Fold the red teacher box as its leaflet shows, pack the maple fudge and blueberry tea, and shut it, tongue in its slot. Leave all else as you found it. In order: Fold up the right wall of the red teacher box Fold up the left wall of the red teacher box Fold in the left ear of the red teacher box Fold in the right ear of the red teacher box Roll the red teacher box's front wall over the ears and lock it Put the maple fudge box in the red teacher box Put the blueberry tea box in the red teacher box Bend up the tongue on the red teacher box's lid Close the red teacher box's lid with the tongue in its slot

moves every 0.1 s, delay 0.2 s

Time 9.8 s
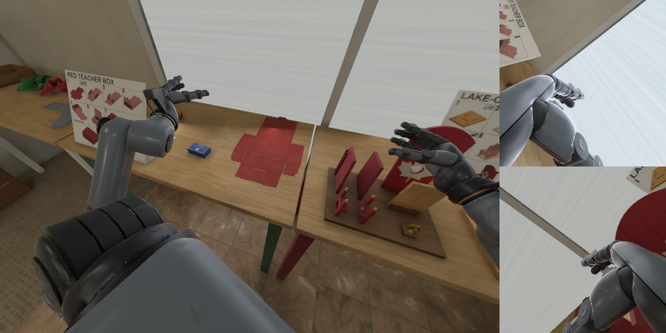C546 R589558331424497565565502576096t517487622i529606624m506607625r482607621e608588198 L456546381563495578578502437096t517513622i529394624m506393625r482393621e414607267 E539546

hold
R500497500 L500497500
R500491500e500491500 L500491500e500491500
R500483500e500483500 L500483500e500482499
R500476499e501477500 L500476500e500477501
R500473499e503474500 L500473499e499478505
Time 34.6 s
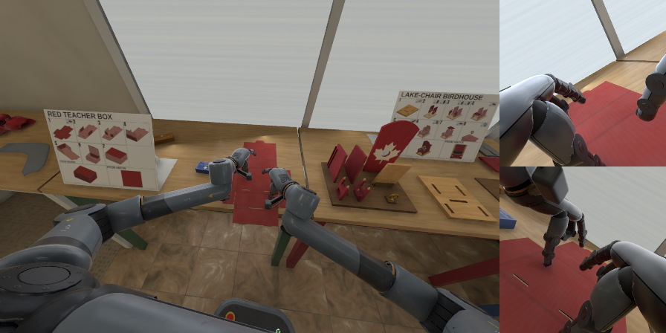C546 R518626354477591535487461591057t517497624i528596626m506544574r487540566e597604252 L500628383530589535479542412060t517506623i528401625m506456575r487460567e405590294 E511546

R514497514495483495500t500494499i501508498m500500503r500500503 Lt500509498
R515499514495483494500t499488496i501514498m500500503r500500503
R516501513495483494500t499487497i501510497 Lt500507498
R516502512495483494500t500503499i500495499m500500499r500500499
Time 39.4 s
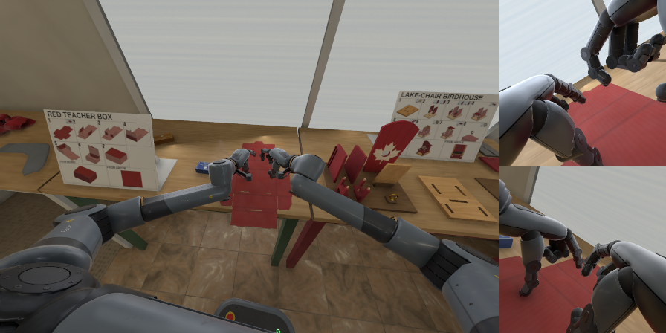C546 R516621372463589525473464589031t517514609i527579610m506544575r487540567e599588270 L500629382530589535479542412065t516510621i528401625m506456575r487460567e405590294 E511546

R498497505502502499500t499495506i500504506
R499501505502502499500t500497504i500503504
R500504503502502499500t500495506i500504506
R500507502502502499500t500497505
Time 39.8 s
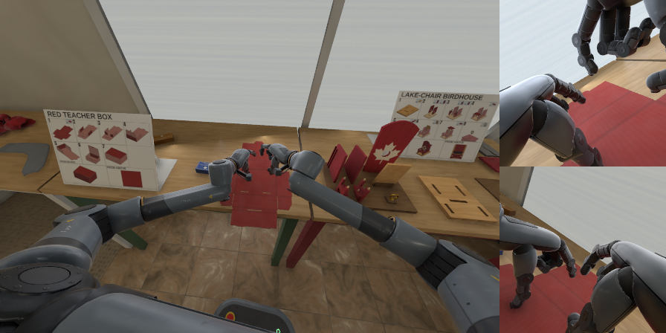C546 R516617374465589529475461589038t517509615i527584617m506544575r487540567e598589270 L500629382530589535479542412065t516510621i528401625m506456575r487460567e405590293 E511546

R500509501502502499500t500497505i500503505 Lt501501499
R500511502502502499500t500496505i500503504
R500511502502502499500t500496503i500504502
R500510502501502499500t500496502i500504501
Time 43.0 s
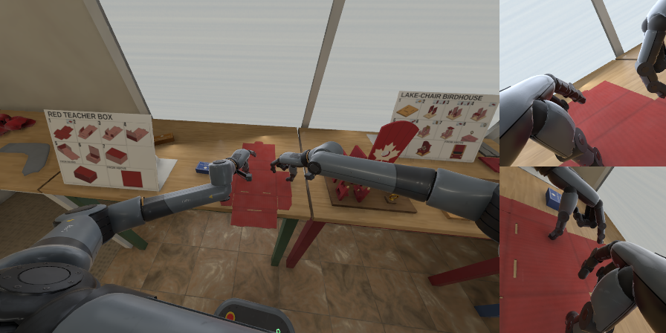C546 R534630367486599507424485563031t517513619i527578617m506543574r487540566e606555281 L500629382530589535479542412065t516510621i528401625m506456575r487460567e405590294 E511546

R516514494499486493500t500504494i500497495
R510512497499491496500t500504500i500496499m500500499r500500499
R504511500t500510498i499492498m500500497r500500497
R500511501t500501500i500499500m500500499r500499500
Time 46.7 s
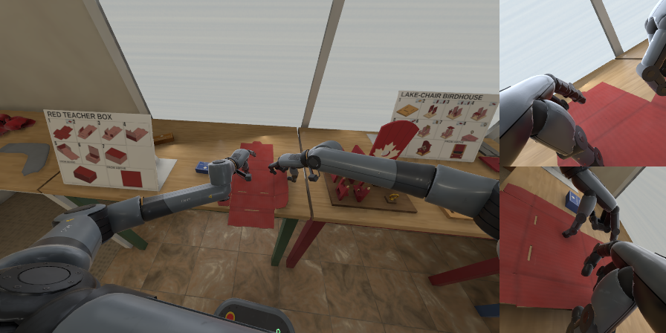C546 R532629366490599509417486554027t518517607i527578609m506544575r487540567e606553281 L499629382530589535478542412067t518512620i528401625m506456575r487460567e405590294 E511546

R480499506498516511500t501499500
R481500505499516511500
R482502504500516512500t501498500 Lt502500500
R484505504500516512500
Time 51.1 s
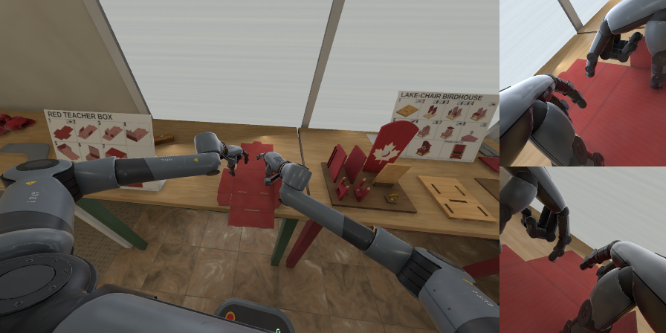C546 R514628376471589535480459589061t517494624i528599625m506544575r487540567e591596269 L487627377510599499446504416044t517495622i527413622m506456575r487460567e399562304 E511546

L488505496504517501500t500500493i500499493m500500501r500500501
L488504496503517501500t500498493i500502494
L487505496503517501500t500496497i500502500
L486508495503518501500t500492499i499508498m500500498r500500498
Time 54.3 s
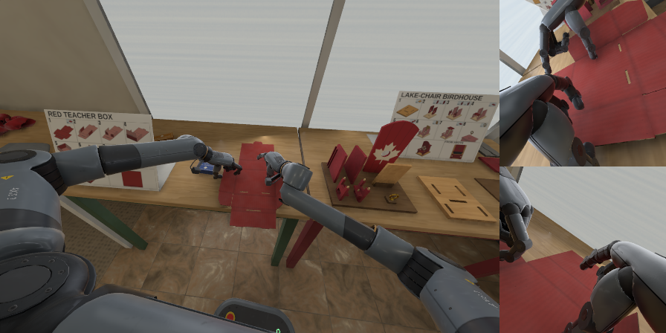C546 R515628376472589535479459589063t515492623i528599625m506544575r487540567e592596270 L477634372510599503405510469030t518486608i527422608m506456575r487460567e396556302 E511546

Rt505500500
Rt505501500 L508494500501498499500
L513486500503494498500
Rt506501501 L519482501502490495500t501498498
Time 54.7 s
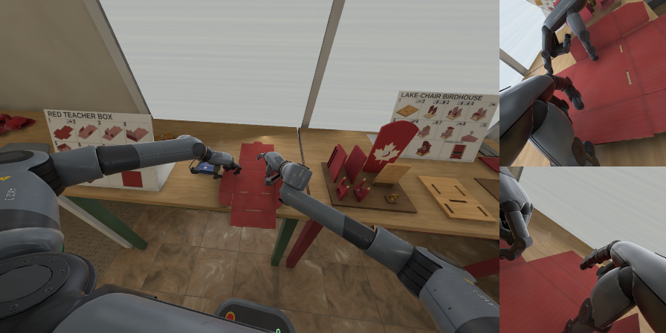C546 R515628376472590535479459589062t515493623i528599625m506544575r487540567e592596270 L476633372510599503406511469029t518485608i527422608m506456575r487460567e395556301 E511546

L522483502499486493500
Rt506501501 L522489502496484492500
L523494502495484490500t501500499
L521499503496484489500
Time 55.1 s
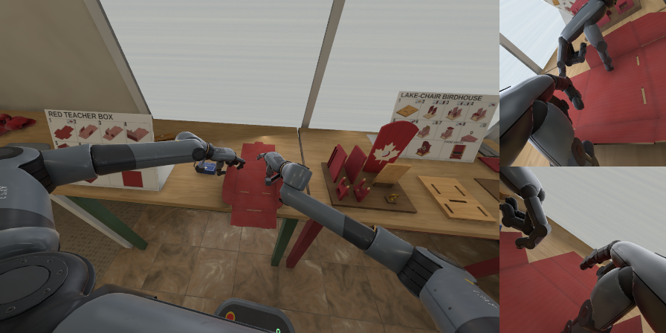C546 R515628376472590535479459589062t516493624i528599625m506544575r487540567e592596270 L481626373515599507411516457028t517484607i527422608m506456575r487460567e394552301 E511546

L519499503497484489500t500502500
L518501501498484489500t500502500
L517504501498484489500t500502500
R498506500t503501500 L516508502499484488500t500502500
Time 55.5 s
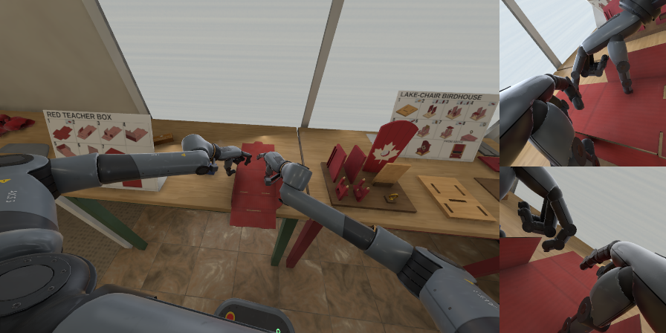C546 R514628376472589535479459589061t518493624i528599625m506544575r487540567e592596269 L490624373527596505427524436027t518483607i527422608m506456575r487460567e394558300 E511546

L516512502500485488500t500502500
Rt502501500 L510504502501487492500
L504487502502490496500t499502500
L502477501503494499500t500505502i500498503
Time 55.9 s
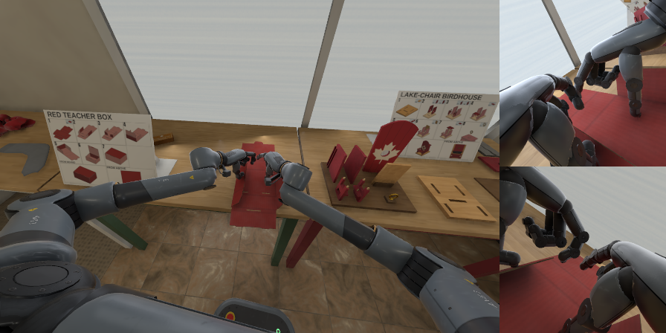C546 R514628376472589534479459589062t518493624i528599625m506544575r487540567e592596270 L498626373541591511448533421029t518485608i527422608m506456575r487460567e396579293 E511546

R499507500t503502501 L500477502504496501500t500503501i500499501
L496481499503496501500t500506505i500496506
L490485493502496500500t500502503i500498503e490495491
L485486489502496500500t499504507i500495507
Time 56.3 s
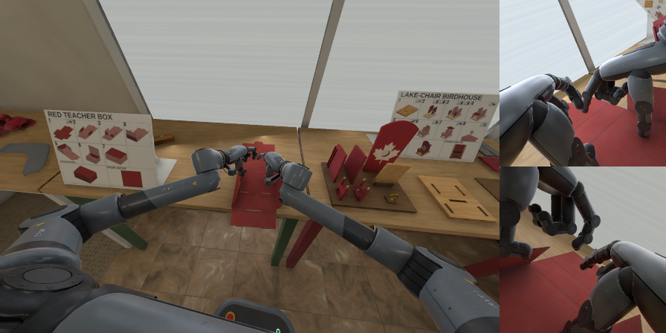C546 R514628376472589535479459589062t517493623i528599625m506544575r487540567e592596270 L499618374542589519458537417033t517488609i527421610m506456575r487460567e397585290 E511546

L484487488502496500500t500502505i500497504
L484489488502495500500t500503506i500495507
L483493488503495500500t500503505
L482496487503494500500t500502504i500496506
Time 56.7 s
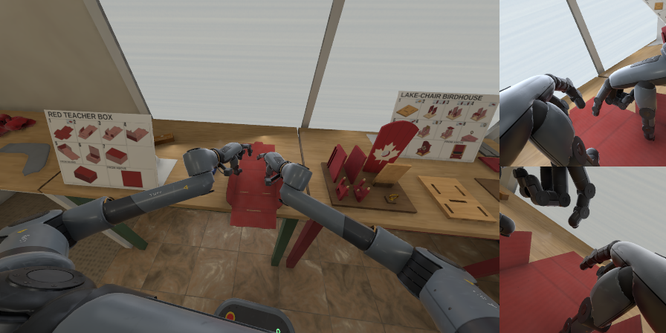C546 R514628376472589535479459589061t517494624i528599625m506544575r487540567e592596270 L494612370540588524463540416040t517492615i527416617m506456575r487460567e392583285 E511546

L482499487503494500500t500504505
L481500487503494499500i500496503
L481501488504494499500t500504502i500498501
Rt502501500 L482501488504494499500t500504501i500496501
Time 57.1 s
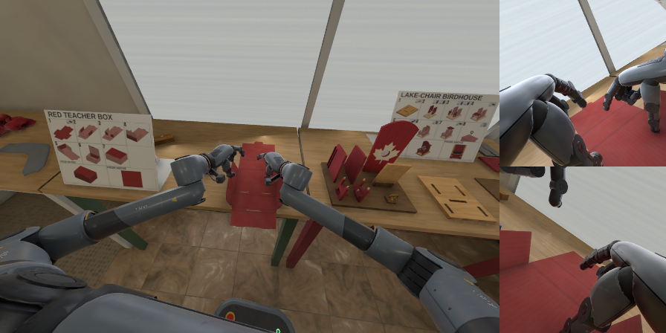C546 R514628376472589535479459589061t517494624i528599625m506544575r487540567e592596269 L486609364538587532470544415046t517496621i527410624m506456575r487460567e388584275 E511546

L482501488503494500500t500503500i500499500
L486509487503495499500t500505500i500496500
L492523486502498498500t500506500i500495500
L496534487502500498500e510521468
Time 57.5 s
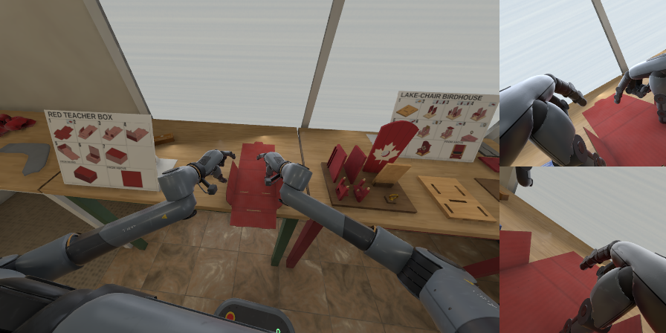C546 R514628376472589534479459589061t517493624i528599625m506544575r487540567e592596270 L478609359536584540479549415053t517501624i528407625m506456575r487460567e385587263 E511546

L499537487502501498500i500497500e514522467
L500528490501501498500e513517474
L500514495e506508487
hold
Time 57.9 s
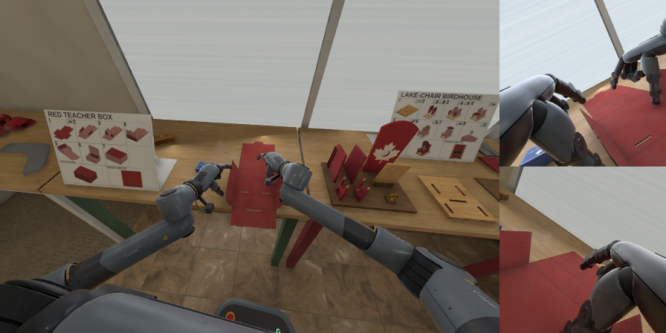C546 R514628376472589534479459589061t517493623i528599625m506544575r487540567e592596270 L475621352538582543481553417062t516507624i528401625m506456575r487460567e389596249 E511546

hold
hold
hold
hold
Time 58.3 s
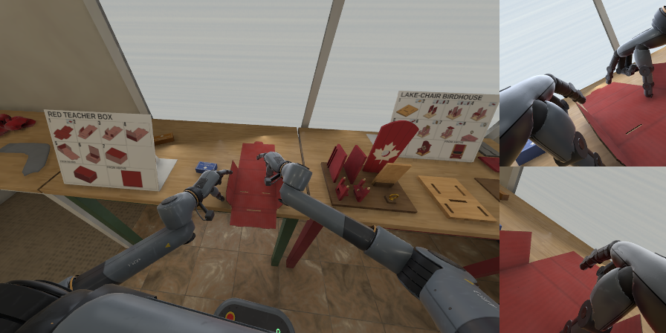C546 R514628376472589534479459589062t517493623i528599625m506544575r487540567e592596270 L475624351539581544481553417062t516507624i528401625m506456575r487460567e391597245 E511546

L499501503
hold
hold
Rt503502501 L502501501
L512501500
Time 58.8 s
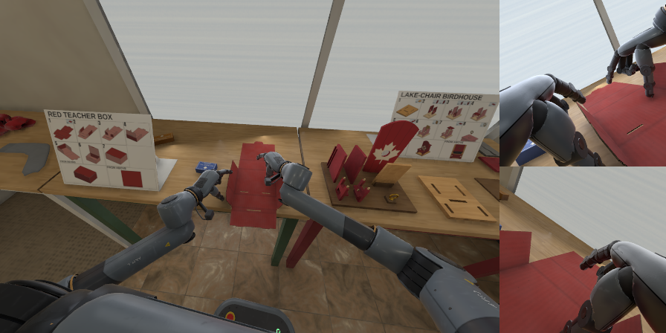C546 R514628376472589534479459589062t517493623i528599625m506544575r487540567e592596270 L475624351539581543481553417062t516507624i528401625m506456575r487460567e390597246 E511546

L522502500
L526502499
L527501500
L526501504
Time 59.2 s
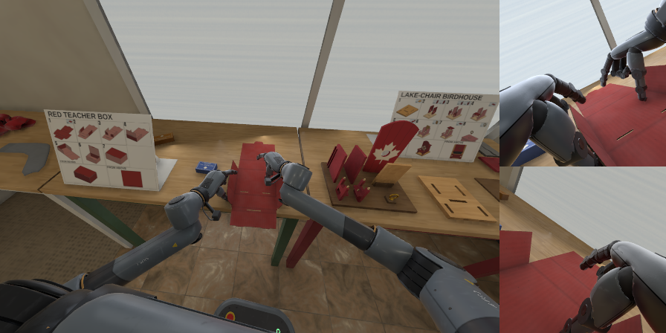C546 R514628376472589535479459589061t517494624i528599625m506544575r487540567e592596270 L482624351539581543481553417062t516507624i528401625m506456575r487460567e393600248 E511546

Rt503501500 L524501509e514510520
L521501516t502499500
L517500521
L511500524
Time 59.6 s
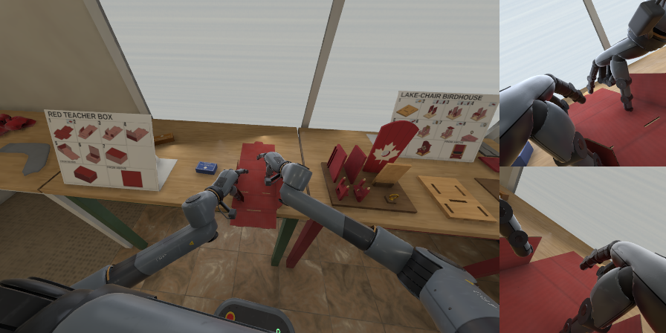C546 R514628376472589535479459589061t517494624i528599625m506544575r487540567e592596270 L492625353538581543481553417062t515507623i528401625m506456575r487460567e400606254 E511546

L506501526
L499501527
L496500526
L502496518t500498501
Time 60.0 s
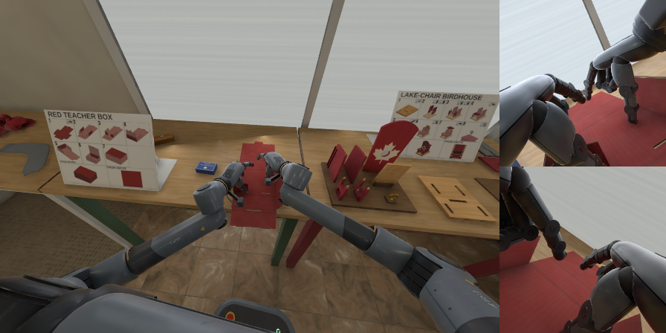C546 R514628376472589534479459589061t517493623i528599625m506544575r487540567e592596270 L497625363539582543481553417062t517507623i528401625m506456575r487460567e405608264 E511546

L511491510500501500500
L512482508499503501500
L507476510497506503500t499500500e486474533
L501472511494510504500e477458539
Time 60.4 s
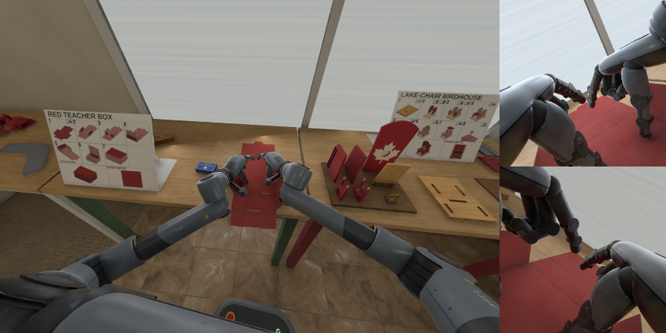C546 R514628376472589534479459589061t517493623i528599625m506544575r487540567e592596270 L499622369539582543480553417061t518506624i528401625m506456575r487460567e407607271 E511546

L497472510493512504500
L497482506495508503500
Rt502502501
L500500501
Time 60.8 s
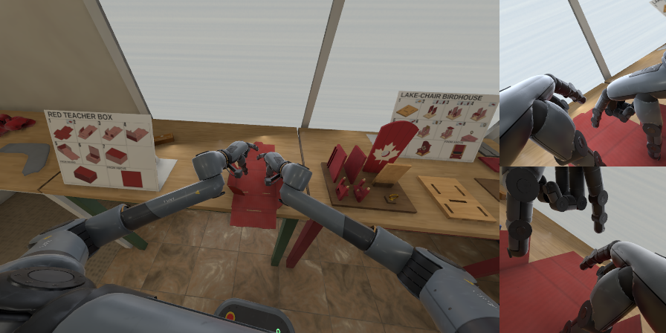C546 R514628376472590534479459589062t517493623i528599625m506544575r487540567e592596269 L500610373540586531466545418061t517506624i528401625m506456575r487460567e399592285 E511546

hold
hold
Lt500501500i500499500m500500505
Lt500503499i500497499m500498520
Lt500505499i501494499m500477541
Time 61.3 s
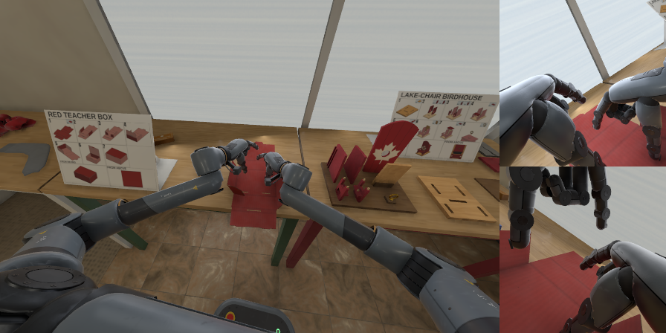C546 R514628376472589535479459589061t517494624i528599625m506544575r487540567e592596269 L499609373539587530465544417061t517506624i528401625m506456575r487460567e398589287 E511546

Lt500505498i501494498m500445543
Lt500504499m500446529
Lm500458509
Li500499500m500481500
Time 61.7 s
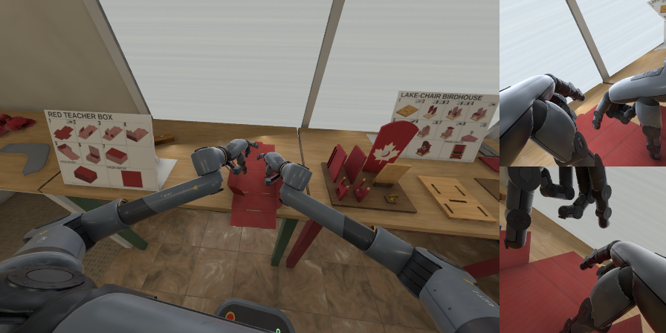C546 R514628376472589535479459589061t517494624i528599625m506544575r487540567e592596269 L499609373539587530465544417079t517511622i529395624m506436615r487460567e398589287 E511546

hold
Rt502501500 Lt500499500i500502501m500499500
L496501501497505502500
L491502502494512505500t500497501i500501500
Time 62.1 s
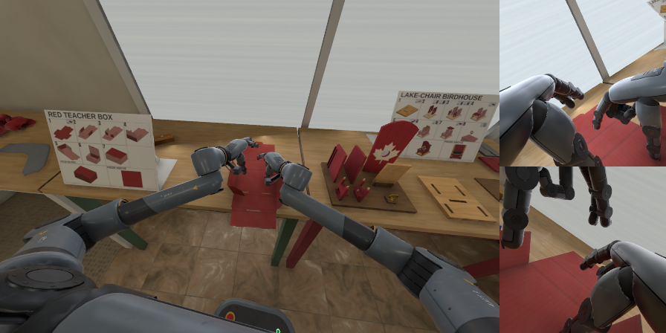C546 R514628376472589535479459589061t517494624i528599625m506544575r487540567e592596269 L499609373539587530465544417096t517512622i529393623m506394624r487460567e398589287 E511546

L488502503492515506500i500502501m500503500
L487501503491516507500t500496501i500503501m500501500
L487501503492516507500t500496501
L487501504493515508500t500492502i500505501m500502500r500500499
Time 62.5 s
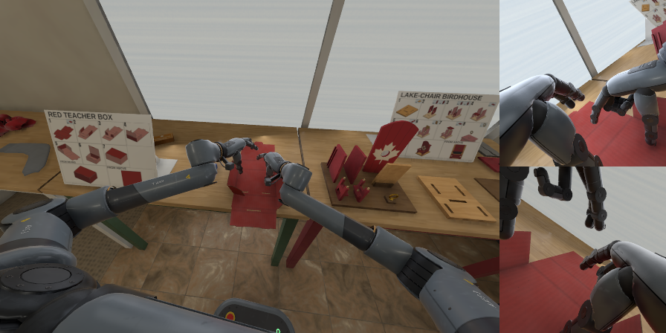C546 R514628376472589535479459589062t517493623i528599625m506544575r487540567e592596269 L497610373538591519452536420096t517510623i529396624m506396625r487460567e393577292 E511546

L488502505493515508500t500497500m500503500r500500501
L490501505494515509500t500497500i500504500m500505500r500500501
L491502504494516509500t500498499i500503499m500505500r500500501
L492502503495516509500i500503499m500505500
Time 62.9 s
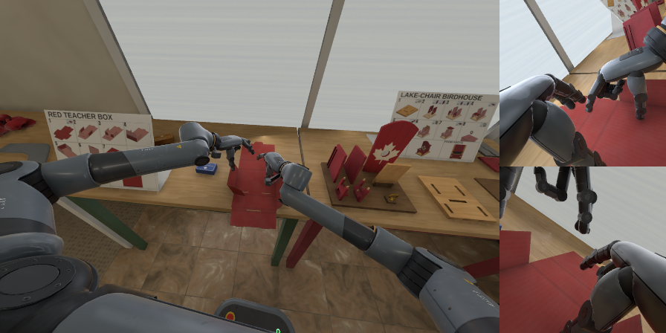C546 R514628376472589535479459589061t517493623i528599625m506544575r487540567e592596270 L491611373529596501431522431088t517504624i528401625m506398625r487460566e392557299 E511546

L494502503495516509500t500497500i500503500m500505500
L495503503496516510500t500496500m500503500r500500499
L495503504497516510500t500499500m500501500
Rt503502501 L495503504497516510500t500496500i500504500m500505500
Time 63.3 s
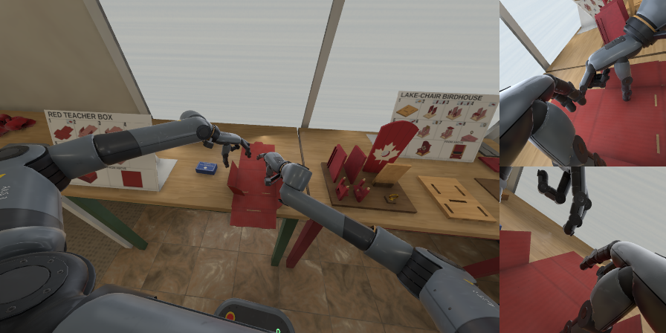C546 R514628376472589534479459589061t517493623i528599625m506544575r487540567e592596270 L487611374515598489415507448080t517501624i528405625m506404625r487460567e397554304 E511546

L496503503498516510500t500496500
Rt503503501 L497504502499516510500t500495500i500504500m500505500
L497505502499515510500t500496500i500504500m500505500
L498505502500515510500t500499500i500501500m500501500e517497511
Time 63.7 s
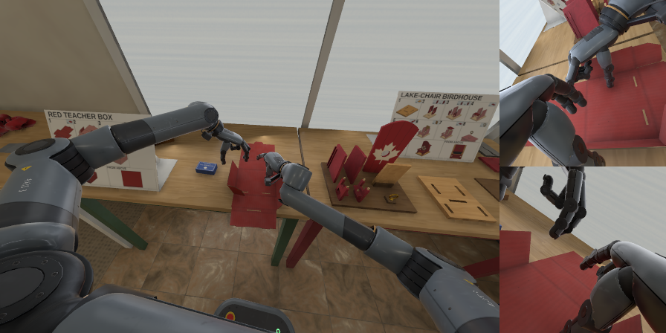C546 R514628376472589534479459589061t517494624i528599625m506544575r487540567e592596269 L485612375497599484405493470072t517497624i528409625m506409625r487460566e405555310 E511546

L498505502501516510500t500490500i500504500m500505500r500500499e517495511
L498505501501516510500t500497500i500502500m500503500r500500501
L499515502501511505500i500504500r500500501
L499529505500506497500t500492500i500505500m500505500r500500499
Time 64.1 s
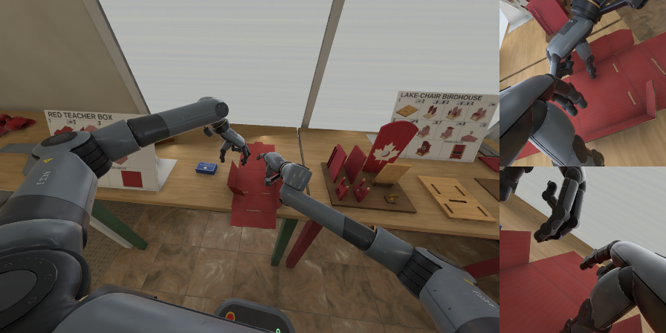C546 R514628376472589534479459589061t517494624i528599625m506544575r487540567e592596269 L483614375479597487403478493065t517493624i527412625m506412625r487460566e412554315 E511546

L499533506500503494500t500501500i500499500m500501500r500500499
L503526505500501495500t500498500i500504500m500503500r500500501
L508518505500500498500t500499500i500504500m500504500r500500501
L512514504500500502500i500504500
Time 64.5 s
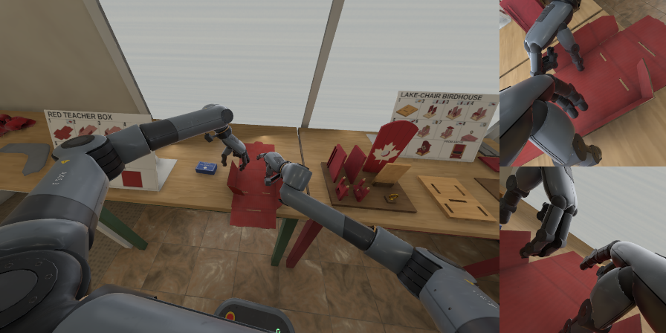C546 R514628376472589534479459589061t517494624i528599625m506544575r487540567e592596269 L482623376478597490402478505053t517486624i527416625m506417625r487460566e416559316 E511546

L514510505500499507500t500499500i500500499m500501500
L515508504501498510500t500491499i500504499m500504499r500500498
L512509503501498508500t500501500i500501500m500501500r500500499
L506512501t500494499i500504500m500504499
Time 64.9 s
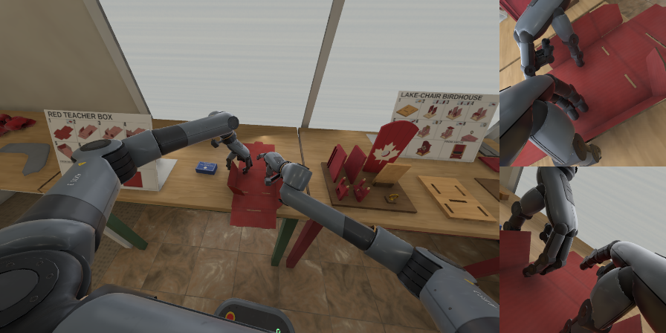C546 R514628376472590534479459589061t517494624i528599625m506544575r487540567e592596270 L487630378475596490403476504050t517486624i527419625m506421625r487460567e422562319 E511546

L502511501t500503500i500500501m500498501r500500501
L499510501t500502500i500497501m500495501
Lt499504500i500495501m500493502
Rt503501500 Lt500502500i501493501
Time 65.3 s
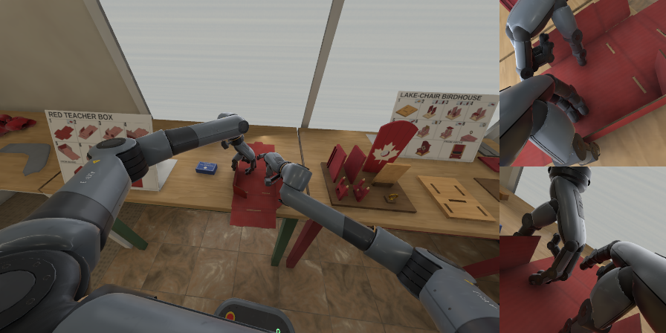C546 R514628376472589535479459589060t517495624i528599625m506544575r487540567e592596270 L491632379470595491405470502040t517482623i526426624m506426623r487460566e427562321 E511546

Li501492501m500492502
Lt500499500m500491502
Li501491501m500490502
Li501490501m500490503
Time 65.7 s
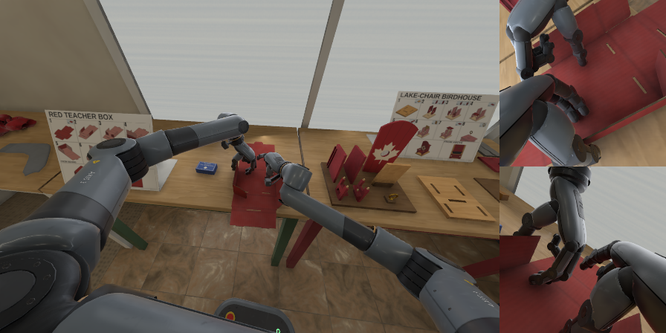C546 R514628376472589535479459589060t517495624i528599625m506544575r487540567e592596270 L491632379470595491405470502044t517486623i526426624m506426623r487460567e426562321 E511546

R499497503501501502500t503502501e501500499 Li501490501m500489503
R499483503t503503501 Li501489501m500489503
R502467500501502503500t500500501 Li501489501m500488503
R507461494501503503500t498498499 Li501488501
R513464486502503502500 L499510501i501488501m500487503
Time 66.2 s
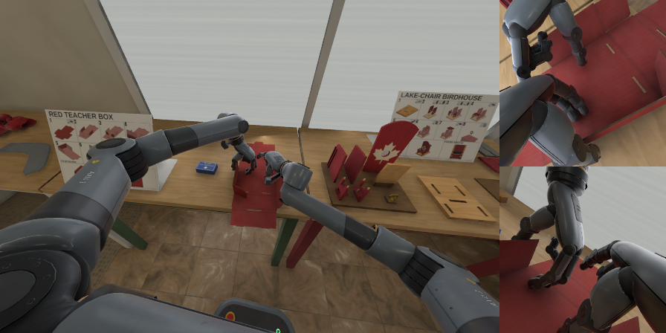C546 R514625376471589536480458589059t519496624i528599625m506544575r487540567e593595270 L491631378470595491405470502044t517485623i526425624m506424623r487460567e426562320 E511546

R517473480502504501500t498498499
R521484474502504501500e522499475 Lt500502500i501486500m500485503
R525493469503505501500t499499500e522502466 L499510501t500499500i501487500m500487503
R528501467503505501500 L498510501t500503501i502483500m500482503
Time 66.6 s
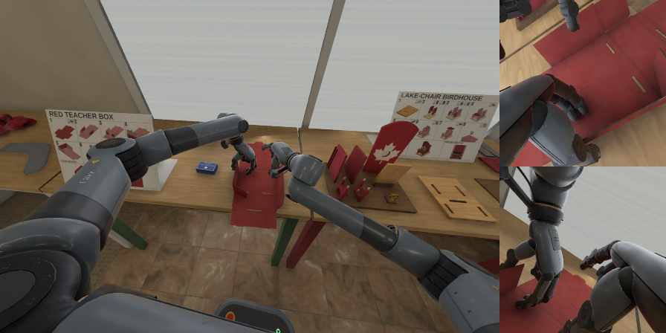C546 R519609370470587540486455588060t518494623i528599625m506544575r487540567e600592266 L491631379470595491405470502045t517485623i526423625m506423624r487460567e427562321 E511546

R530506467503505501500 L498510501t500503500i502483499m500481502
R524516472502504502500 L498511501m500481502
R514528478502502501500 L498511500i501485499m500482502
R505538482502500501500 L498512500i501489500m500484502
